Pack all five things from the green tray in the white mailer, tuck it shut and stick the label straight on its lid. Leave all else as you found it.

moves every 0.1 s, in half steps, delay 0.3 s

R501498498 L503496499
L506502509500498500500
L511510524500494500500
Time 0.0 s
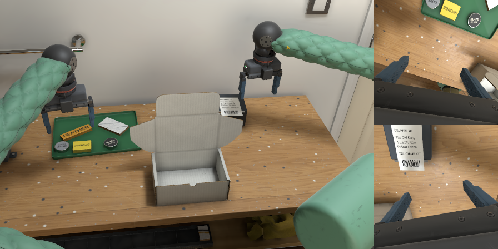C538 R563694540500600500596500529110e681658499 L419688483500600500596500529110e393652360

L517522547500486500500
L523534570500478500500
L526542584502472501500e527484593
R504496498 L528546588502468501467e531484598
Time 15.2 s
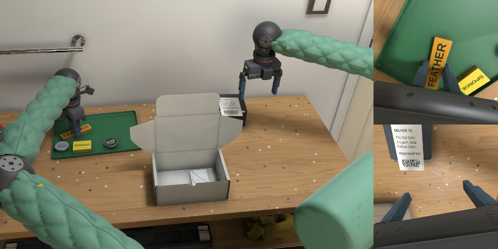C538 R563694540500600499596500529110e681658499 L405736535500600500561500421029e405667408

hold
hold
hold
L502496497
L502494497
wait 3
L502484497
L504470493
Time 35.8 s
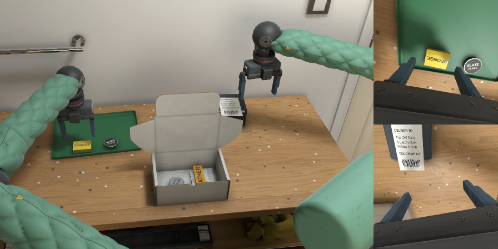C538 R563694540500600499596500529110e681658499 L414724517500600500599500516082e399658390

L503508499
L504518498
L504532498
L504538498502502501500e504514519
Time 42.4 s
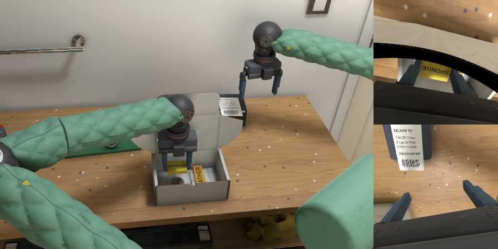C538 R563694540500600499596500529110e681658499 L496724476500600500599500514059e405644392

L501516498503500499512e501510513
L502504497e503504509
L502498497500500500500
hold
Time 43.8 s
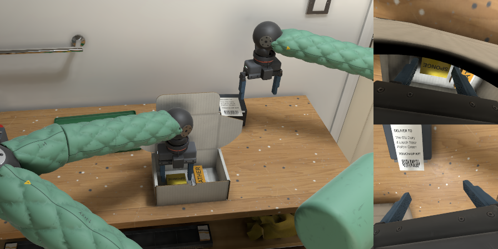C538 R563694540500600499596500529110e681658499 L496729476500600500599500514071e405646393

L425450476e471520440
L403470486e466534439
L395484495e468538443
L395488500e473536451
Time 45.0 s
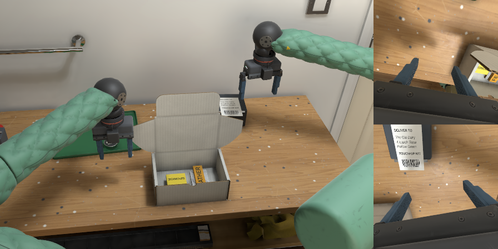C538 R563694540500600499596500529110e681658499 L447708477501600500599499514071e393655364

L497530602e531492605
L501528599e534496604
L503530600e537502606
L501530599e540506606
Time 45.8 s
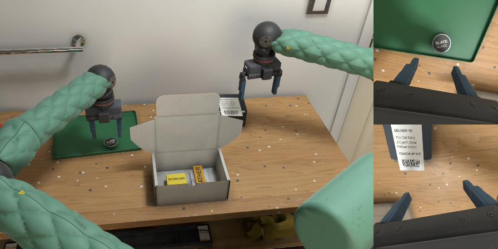C538 R563694540500600499596500529110e681658499 L438721517500600499599500514071e403653396

hold
hold
hold
hold
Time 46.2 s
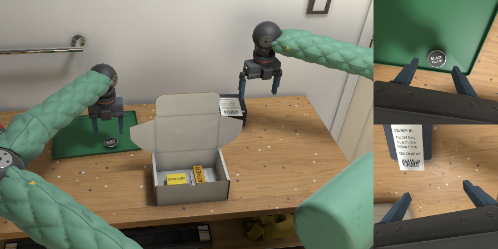C538 R563694540500600500596500529110e681658499 L438724521500600500599500514071e404654399

L503506499
L504518498
L504532498
L506538499500498500500e506516523
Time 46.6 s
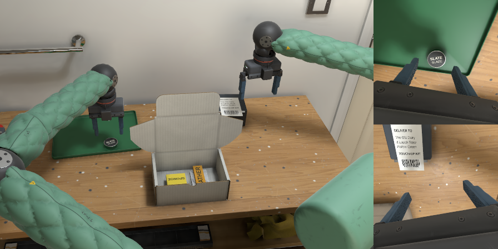C538 R563694540500600499596500529110e681658499 L438724521500600500599500514071e404655399

L504538501
L503530499
L502522497
L502514497
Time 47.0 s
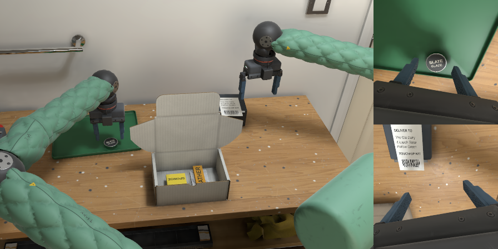C538 R563694540500600499596500529110e681658499 L438731521500600500599500514071e404657400

hold
hold
L503496499500500500473
hold
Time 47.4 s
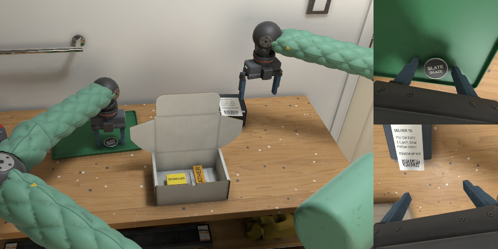C538 R563694540500600499596500529110e681658499 L438736521500600500599500514071e403659401

hold
hold
hold
hold
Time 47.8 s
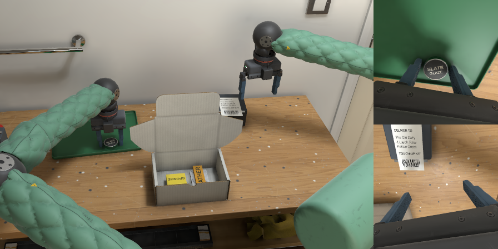C538 R563694540500600499596500529110e681658499 L438736521500600500599500514048e403659401

L501496498500500500496
hold
L501494498
hold
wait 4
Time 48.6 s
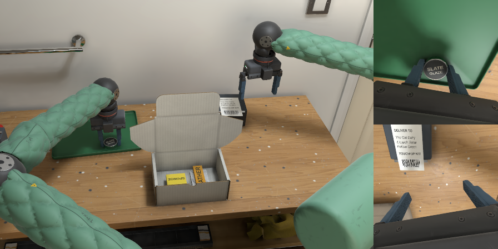C538 R563694540500600499596500529110e681658499 L438736521500600500599500514047e403659401

L504484498
L503470495
L506446477e502484494
L507430454e496474473
L509424429
L509434415
L508438409
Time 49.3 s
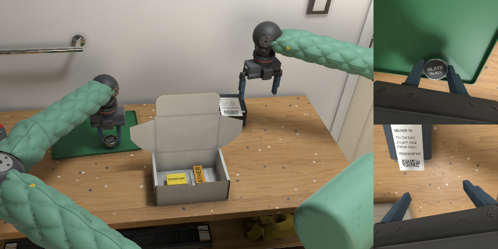C538 R563694540500600499596500529110e681658499 L439729518500600500599500514047e402655395

L508440409e482494440
L514442411e485492440
L522446409e487496443
L541458410e489500452
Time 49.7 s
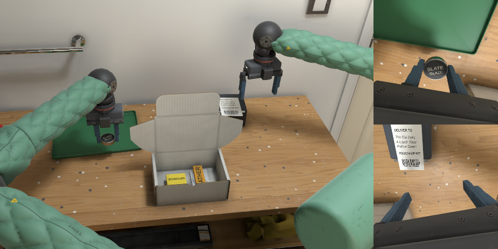C538 R563694540500600500596500529110e681658499 L440716501500600501599500514047e397653379

L559470415499502502500e493498464
L578484430e499494487
L591494443e506488506
L601502459e513482528
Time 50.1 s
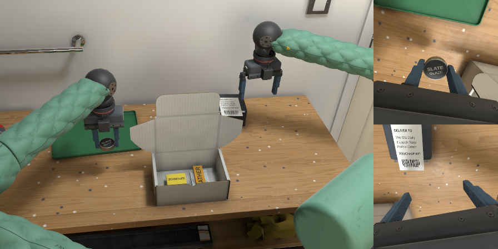C538 R563694540500600499596500529110e681658499 L444707485500600501599500514047e394653368

L609506474e519474547
L610508489e526468563
L608510500e530466570
L607514509e538468583
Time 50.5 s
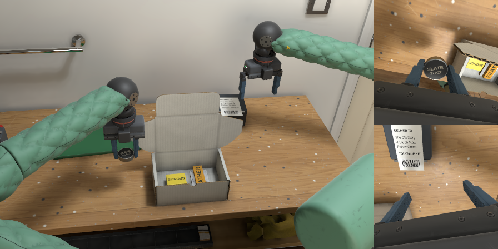C538 R563694540500600499596500529110e681658499 L461706473499600500599501514047e395650366

L602516517e542470588
L582516518e537478578
L556514513
L527506506
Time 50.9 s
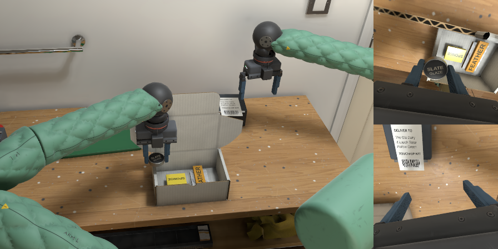C538 R563694540500600499596500529110e681658499 L486709473499600500599501514047e403641382

hold
hold
hold
L500510500
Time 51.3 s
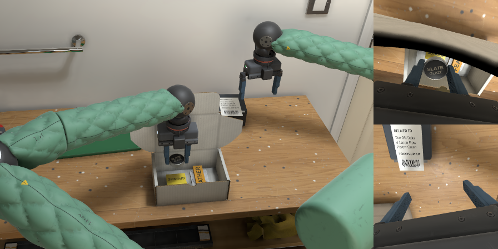C538 R563694540500600499596500529110e681658499 L496712476499600500599501514047e407639389

L499528502
L500552500
L501568498501500498500e498528525
L502564497
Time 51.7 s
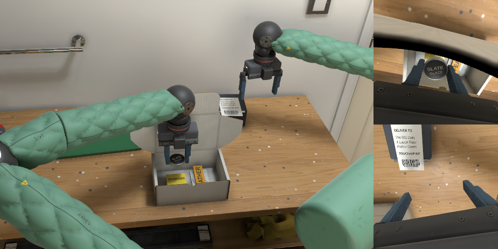C538 R563694540500600499596500529110e681658499 L496713476500600500599500514047e406639389

L501546498
L501524498
L501514498500500500512
hold
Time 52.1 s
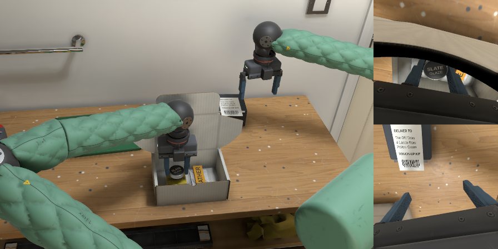C538 R563694540500600499596500529110e681658499 L496726476500600500599500514047e405645392

hold
hold
hold
hold
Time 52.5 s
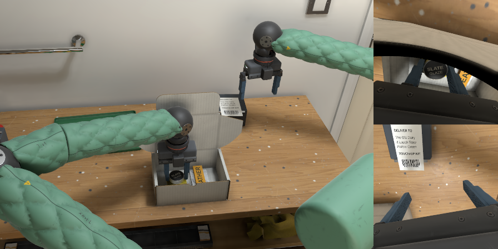C538 R563694540500600499596500529110e681658499 L496730476500600500599500514052e405646393

R501478498 L501482498
R501456498 L501464498
R502428497 L502440497e508478496
R502414497 L502424497e512470493
R502420497 L503416499
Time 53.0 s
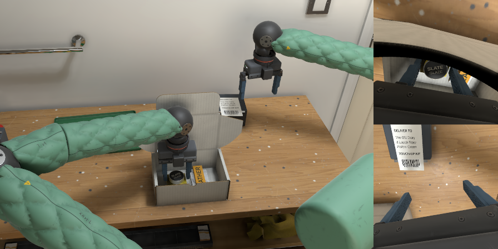C538 R563692540500600499596500529110e680656499 L496728476500600500599499514059e405645392

R501442498 L501420498
R500470500 L501434498
L503452499
R503498499 L503474499
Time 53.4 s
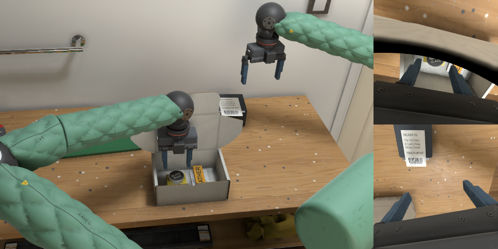C538 R563678540500600500596500529110e679651498 L496714476500600500599499514059e406640389

hold
hold
hold
hold
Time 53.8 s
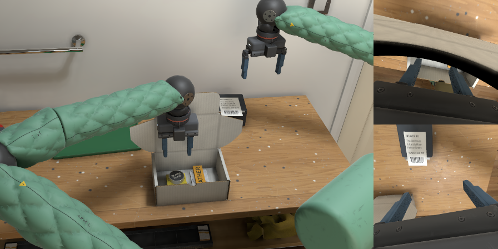C538 R563674540500600499596500529110e678650498 L496704476501600500599499514059e407637387

L501498498
R502496497
L501500498
R502496497
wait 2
B498502499
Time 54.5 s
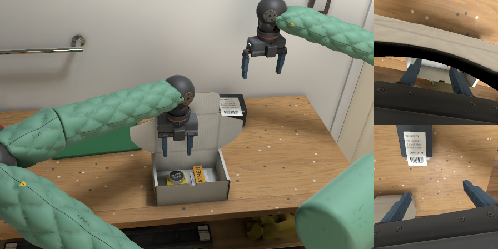C538 R563674540500600499596500529110e678650498 L496705476500600500599500514059e407638387

B493507498
B486514495
B479522493
B472530490
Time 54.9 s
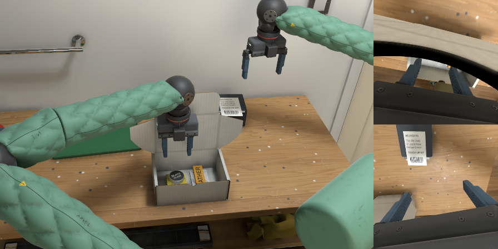C538 R563674539500600499596500529110e678650496 L496705475500600500599500513059e406638386

B465536489
B460541487
B457544486
B453548484
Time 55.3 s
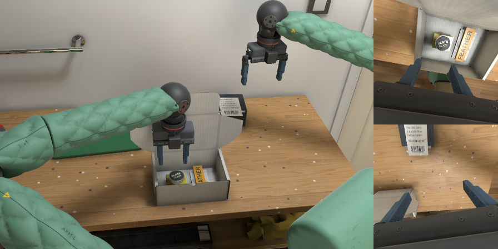C538 R561674528500600499596500527110e675649485 L492705465500600500599500511059e401638380

B451551483
B452551484
B453549485
B454547485
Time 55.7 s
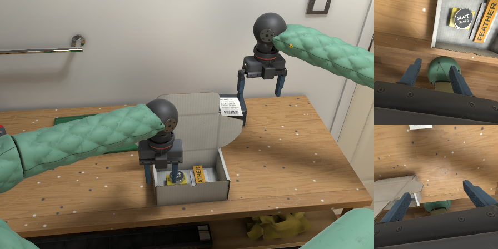C538 R555674502500600499598500522110e666650451 L483705443500600500600500506059e387638361

B457545486
R506498499 B461541487
B467534489
B474527491
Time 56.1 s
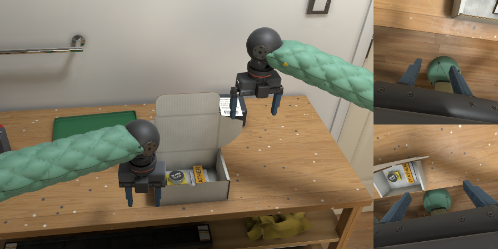C538 R548674482500600499598500518110e659650430 L475705426501600500600499502059e378638350

B481520494
B488512496
hold
hold
